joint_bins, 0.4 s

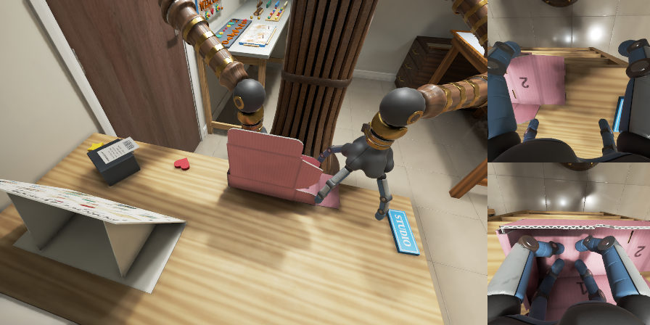R joints 37 89 -122 98 87 -53 15, 653 -156 818, -1 11 -99, 69 72 7, 37, tips 0 -25 174, 31 0 177, 0 31 178, -25 -1 175. L joints 43 63 -95 99 65 -86 12, 658 132 845, 0 -7 -100, -70 71 -5, 195, tips 0 120 171, 118 0 172, 0 -119 172, -119 0 172. Torso joints 376. Base. Camera 1153 -66 1396, -66 -18 -73, -26 96 0

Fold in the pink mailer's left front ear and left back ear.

128 128 128 128 128 128 128 56 128 128 128 128 128 128 128 128 128 128 128 128 126 126 126 125 125 129 128 255 128 130 126 130 128 126 128 125 126 125 128 126 128 128 128 128
